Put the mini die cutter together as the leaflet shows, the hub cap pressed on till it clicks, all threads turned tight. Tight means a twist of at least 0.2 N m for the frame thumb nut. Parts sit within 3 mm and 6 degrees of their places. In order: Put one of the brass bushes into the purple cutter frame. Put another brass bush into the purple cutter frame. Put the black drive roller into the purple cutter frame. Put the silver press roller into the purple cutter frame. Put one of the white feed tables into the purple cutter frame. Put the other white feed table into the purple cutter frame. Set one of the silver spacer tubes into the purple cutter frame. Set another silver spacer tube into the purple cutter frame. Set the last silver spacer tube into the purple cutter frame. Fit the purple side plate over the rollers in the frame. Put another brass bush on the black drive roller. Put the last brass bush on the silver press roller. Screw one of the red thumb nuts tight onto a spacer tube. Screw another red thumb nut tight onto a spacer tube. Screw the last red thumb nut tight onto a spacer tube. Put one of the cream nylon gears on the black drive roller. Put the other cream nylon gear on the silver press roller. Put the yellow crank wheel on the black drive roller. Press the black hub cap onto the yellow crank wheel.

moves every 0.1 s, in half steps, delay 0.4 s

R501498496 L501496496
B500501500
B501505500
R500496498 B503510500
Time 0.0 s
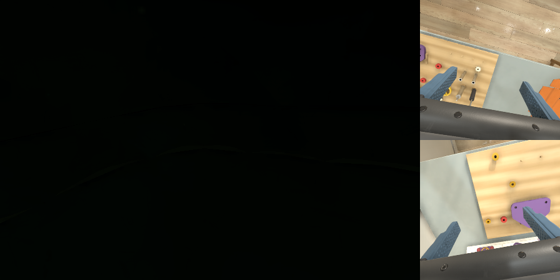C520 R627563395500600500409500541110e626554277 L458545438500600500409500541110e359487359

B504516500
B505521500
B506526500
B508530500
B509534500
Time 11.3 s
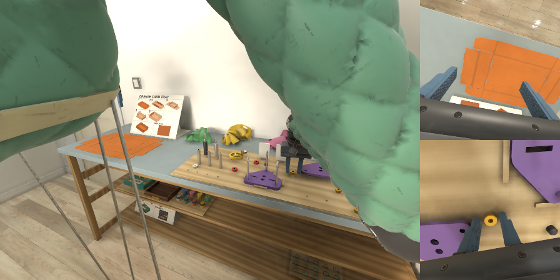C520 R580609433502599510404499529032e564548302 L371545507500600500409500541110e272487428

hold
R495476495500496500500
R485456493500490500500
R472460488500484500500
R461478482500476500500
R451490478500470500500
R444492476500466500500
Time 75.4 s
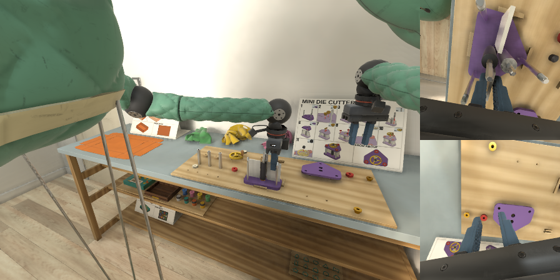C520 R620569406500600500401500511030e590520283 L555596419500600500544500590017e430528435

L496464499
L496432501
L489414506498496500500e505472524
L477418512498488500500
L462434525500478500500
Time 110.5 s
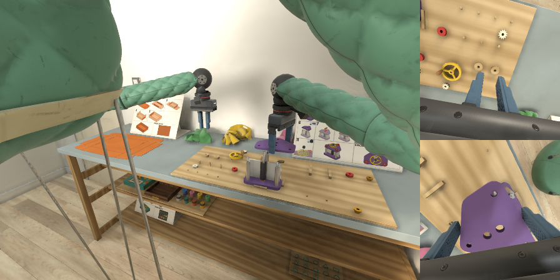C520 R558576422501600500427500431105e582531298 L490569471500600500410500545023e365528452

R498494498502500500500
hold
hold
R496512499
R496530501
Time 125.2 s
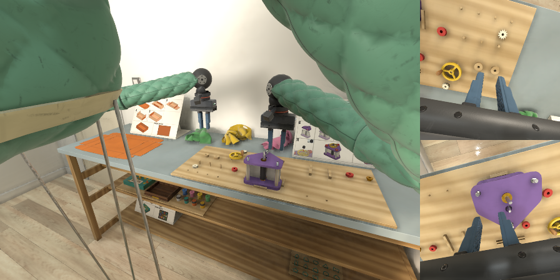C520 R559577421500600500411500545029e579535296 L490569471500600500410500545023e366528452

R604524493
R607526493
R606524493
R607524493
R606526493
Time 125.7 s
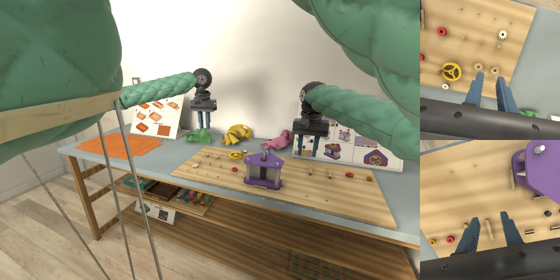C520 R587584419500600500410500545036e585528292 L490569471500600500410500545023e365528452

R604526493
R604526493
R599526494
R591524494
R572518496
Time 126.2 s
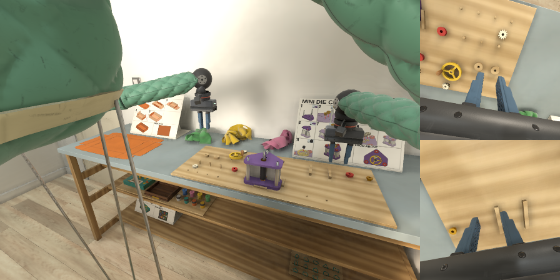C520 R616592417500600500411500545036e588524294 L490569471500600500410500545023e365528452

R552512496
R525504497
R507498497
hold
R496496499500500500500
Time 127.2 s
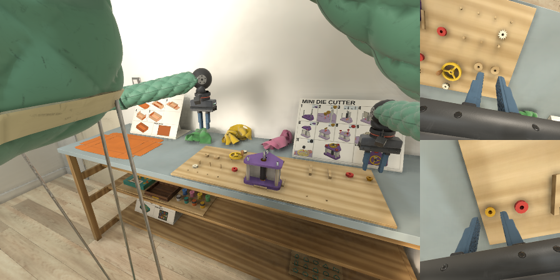C520 R645600416500600500411500545036e590522303 L490569471500600500410500545023e365528452

R498510498
R498502498
hold
hold
R496496499500500500464
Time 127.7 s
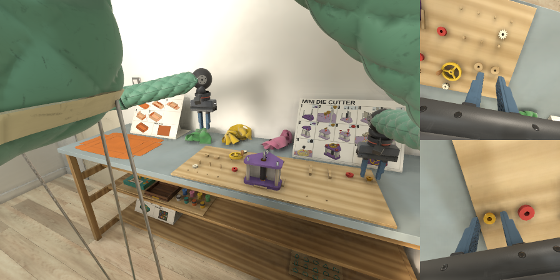C520 R645608416500600500411500545036e588524306 L490569471500600500410500545023e365528452

hold
hold
hold
hold
hold
R492472498
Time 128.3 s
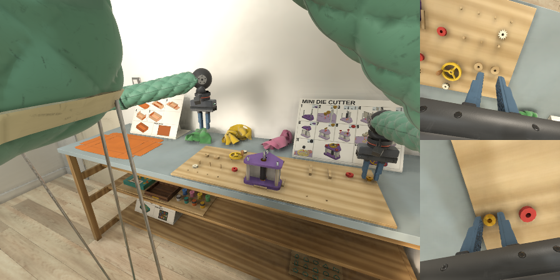C520 R645609416500600500410500545019e588525306 L490569471500600500410500545023e365528452

R482448500
R459444502
R434458505
R415464507e496504491
R404464509
R402462511
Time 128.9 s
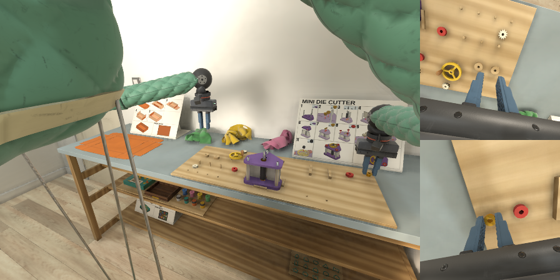C520 R643603416500600500410500545019e589523304 L490569471500600500410500545023e365528452

R398464512
R400464510
R400464510
R398464510
R398464510
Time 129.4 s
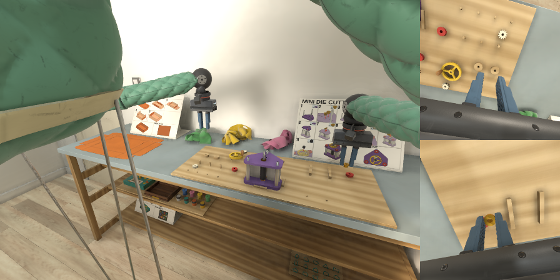C520 R620594419500600500410500545019e588524296 L490569471500600500410500545023e365528452

R400466510
R400468510
R398470510
R398470510
R398472510
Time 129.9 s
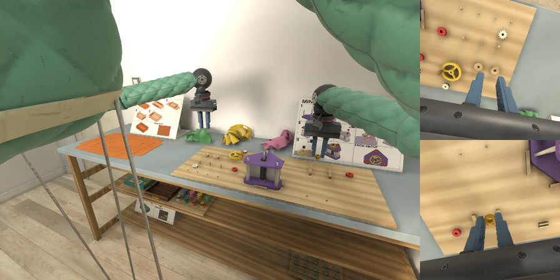C520 R594585422500600500411500545019e585527295 L490569471500600500410500545023e365528452

R398474510
R404474509
R411478508
R429488506
R446498505
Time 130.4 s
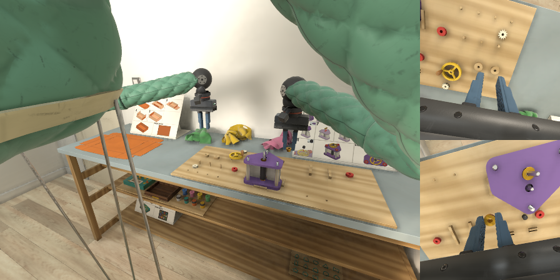C520 R567578425500600500411500545019e580533298 L490569471500600500410500545023e365528452

R471502502
hold
hold
hold
R498514498
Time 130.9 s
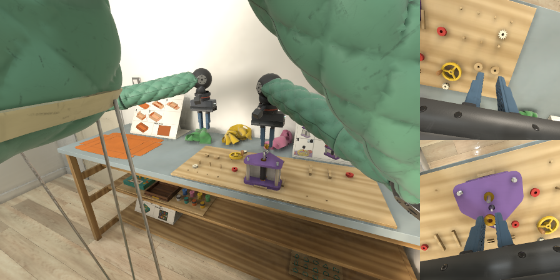C520 R549575427500600500411500545019e574539304 L490569471500600500410500545023e366528452

R498530498
R498530498
R498522498
hold
hold
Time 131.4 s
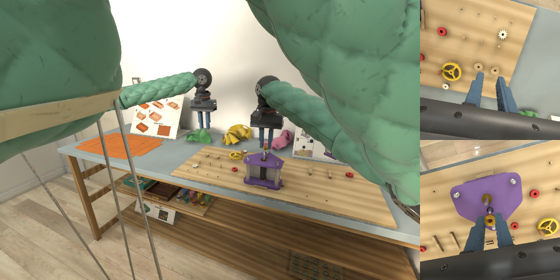C520 R548578427500600500411500545019e574540304 L490569471500600500410500545023e366528452

R498496500
hold
R498498500
R498506500
R496514499
R496512499
R498506500
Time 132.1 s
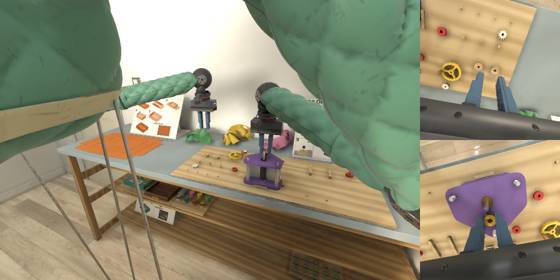C520 R549582427500600500411500545019e572541303 L490569471500600500410500545023e365528452

R498502500
R496502499
hold
hold
hold
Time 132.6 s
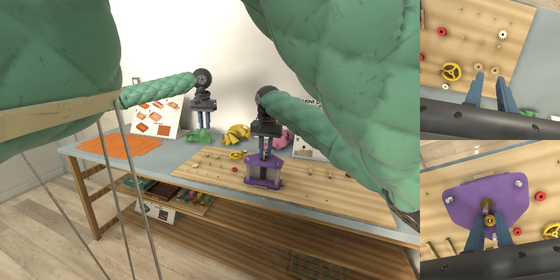C520 R549585427500600500411500545019e572541303 L490569471500600500410500545023e366528452

R498500498
R498504498
hold
hold
hold
R496498499500500500510
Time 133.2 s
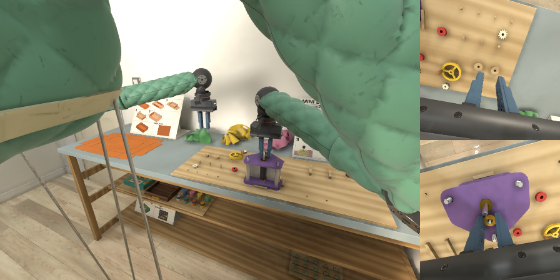C520 R549586427500600500411500545019e572542303 L490569471500600500410500545023e366528452

hold
hold
R498496500
hold
hold
hold
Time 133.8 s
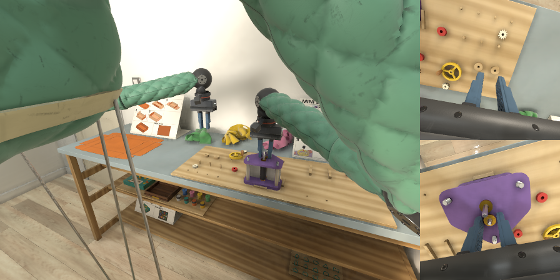C520 R548587427500600500411500545029e571542303 L490569471500600500410500545023e366528452

R505472497 L503480495500496500500
R518450493 L511470488500492500500
R544448486 L523490476500484500500
R570464478 L533526466500478500518
R590470471 L545550458500470500500
R598472469 L550558455500466500500
R602472470 L553564452500464498500e557538459
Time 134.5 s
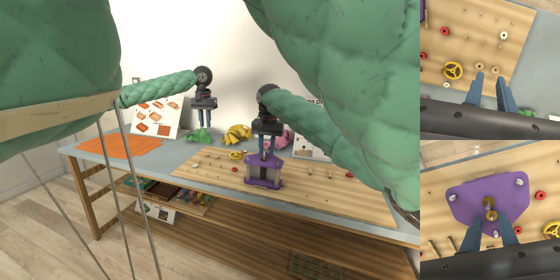C520 R550582426500600500410500545029e573540302 L491566470500600500409500542023e367528453

R602470470 L551564451502464498500
R602470470 L551564451502464500500
R602474470 L551564451500466500500
R602478470 L548562455500468498500
R602484468 L543558460500470498500
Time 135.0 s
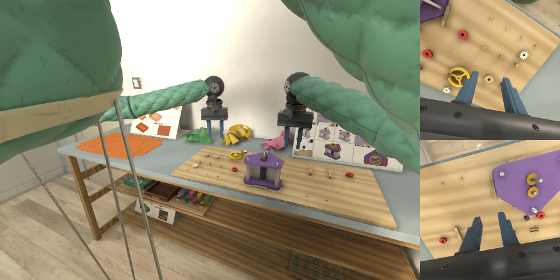C520 R574575420499600500411500545029e583530294 L503579460500600499401500516041e379537443

R602488468 L535548466500474498500
R594492470 L526532475502482498500
R574494476 L511516486
R552496484 L501504496500498500500
R526494491500502498500
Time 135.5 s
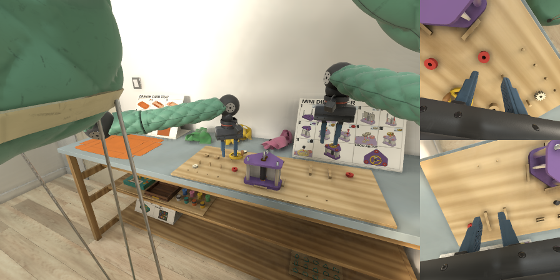C520 R602569412499600500410500545029e591519285 L517596448500600499401500485041e391547430

hold
hold
hold
R498496498
hold
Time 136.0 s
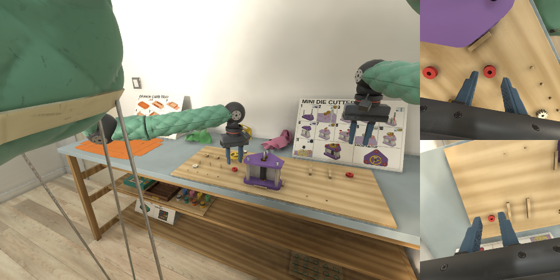C520 R620568406499600500411500545029e595513282 L521601445500600500403500477041e395550426

L498506500e511494504
L498520500e512498500
L498530500e513502495
L498530498e514502493
L498524500500498498500
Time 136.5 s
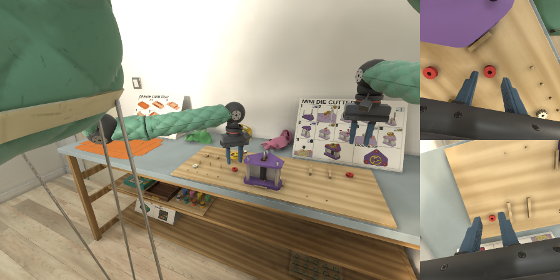C520 R620568406500600500411500545029e595513282 L521601445500600500403500477041e395550426

L498516500
L498510498
L498504498
hold
hold
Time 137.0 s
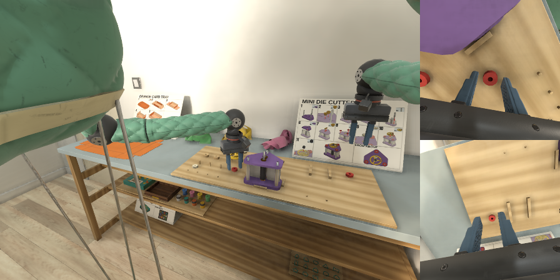C520 R620568406500600500411500545029e595513282 L521609445500600500403500476041e395550425

L498498500500500500460
hold
hold
hold
hold
hold
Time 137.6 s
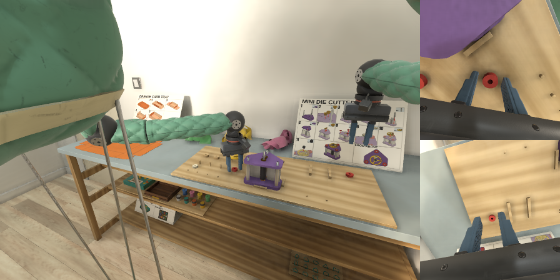C520 R620568406500600500411500545029e595513282 L521610445500600500403500476041e395551424

hold
L500468498500498500500
L509438496500494500500
L526418491500482500500
L542414484500472500500e560486498
L550416484500466500500
L552422484500466500500
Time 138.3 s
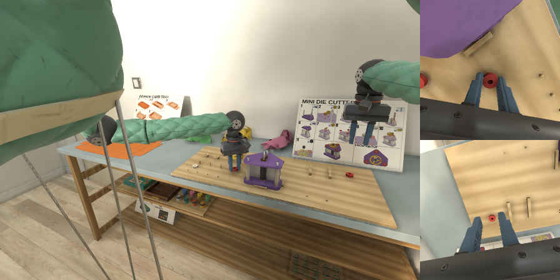C520 R620568406500600500411500545029e595513282 L521608445500600500403500476024e395551424

L555438483500464500500
R496496499 L553454482500464500500
L553468482500464500500
L550476484502466500500e569484479
L548478483502468500500
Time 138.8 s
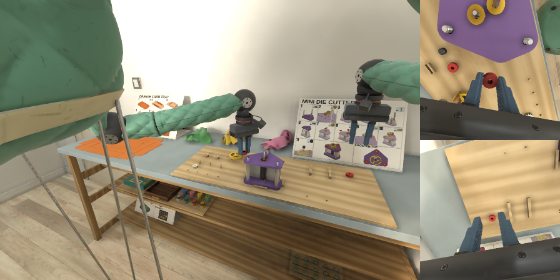C520 R620568406500600500411500545029e595513282 L532587441501600499412500453024e407548423

L542480486500472498500
L533484488500478498500
L522488492500484500500
L511490494
L502494498
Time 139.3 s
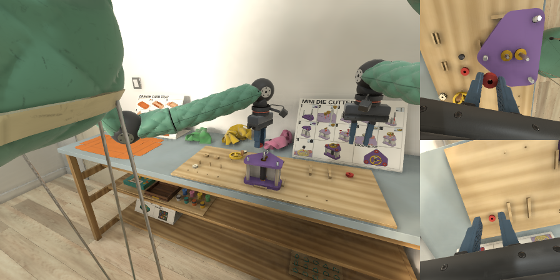C520 R620569406500600500411500545029e595513282 L547579437500600500431500428024e423546416

hold
hold
L498512500
L498526498
L498528498
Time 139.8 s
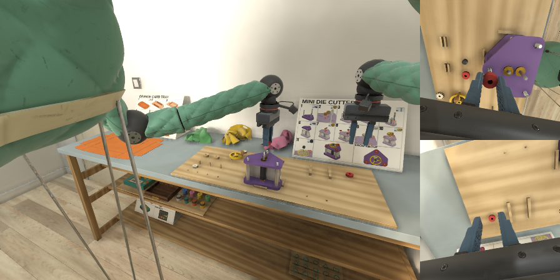C520 R620568406500600500411500545029e595513282 L553577435500600499440500420024e429545412

L498520498
L498518498500498498500
L498514498
L496508499
hold
